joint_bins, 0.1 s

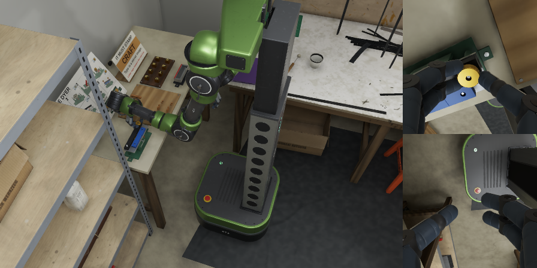R joints -76 -37 136 -39 -87 -107, 194 -76 903, 0 0 -100, -100 -1 0, 27, tips 0 -22 146, 12 21 147, -12 22 146. L joints -4 12 89 40 -114 77, 506 127 875, -1 -1 -100, -49 -87 1, 16, tips 0 17 145, 12 -16 146, -12 -16 146. Torso joints 692. Base. Camera -238 1089 2369, 23 -54 -81, -94 -34 -4

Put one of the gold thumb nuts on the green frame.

128 128 128 128 128 128 54 128 128 128 128 128 128 128 128 128 128 128 128 128 128 128 39 128 130 128 128 126 128 128 126 128 128 128 128 128
